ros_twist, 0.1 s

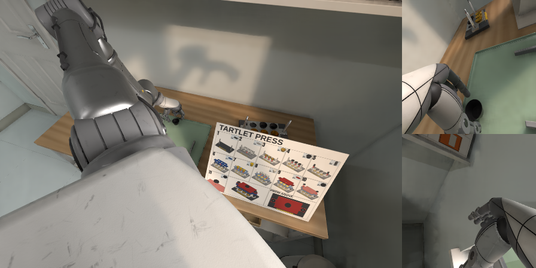R 611 -283 604, 0 0 -100, 100 0 0, 104, tips 9 -10 133, 25 112 135, 7 113 135, -11 113 131. L 301 654 37, 0 0 -100, -96 29 0, 33, tips 13 -16 134, 16 -84 135, 7 -47 80, -11 -43 71. Base. Head 58 53. Camera 94 64 709, 32 51 -80, 84 -54 0

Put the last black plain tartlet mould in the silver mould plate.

right_twist: {linear: {x: 0.000, y: 0.000, z: 0.000}, angular: {x: 0.00, y: 0.00, z: 0.00}}
right_gripper: {position: 0.104}
right_thumb: {thumb_x: 0.000, thumb_y: 0.000, thumb_z: 0.000}
right_index: {index_x: 0.000, index_y: 0.000, index_z: 0.000}
right_middle: {middle_x: 0.000, middle_y: 0.000, middle_z: 0.000}
right_ring: {ring_x: 0.000, ring_y: 0.000, ring_z: 0.000}
left_twist: {linear: {x: 0.001, y: 0.002, z: -0.025}, angular: {x: 0.00, y: 0.00, z: 0.00}}
left_gripper: {position: 0.022}
left_thumb: {thumb_x: 0.006, thumb_y: -0.034, thumb_z: 0.000}
left_index: {index_x: 0.000, index_y: 0.036, index_z: 0.000}
left_middle: {middle_x: 0.000, middle_y: 0.000, middle_z: 0.000}
left_ring: {ring_x: 0.000, ring_y: 0.000, ring_z: 0.000}
cmd_vel: {linear: {x: 0.000, y: 0.000}, angular: {z: 0.00}}
head: {pan: 0.00, tilt: 0.00}
